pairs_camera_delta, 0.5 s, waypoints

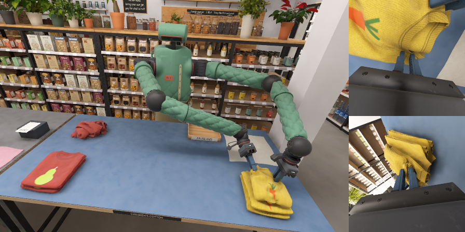R 409 271 847, 18 88 -45, 3 45 89, 11. L 511 312 826, -19 85 49, 13 -47 87, 14. Base. Camera 711, 5 -87 -49

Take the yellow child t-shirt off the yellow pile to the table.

R: position x=+0 y=+2 z=+1 rotation rx=+0.0 ry=+0.0 rz=+0.0 grip=-5 | L: position x=-2 y=+5 z=-3 rotation rx=+0.4 ry=+0.2 rz=-0.2 grip=-7 | base forward=+0 left=+0 turn_left=+0.0
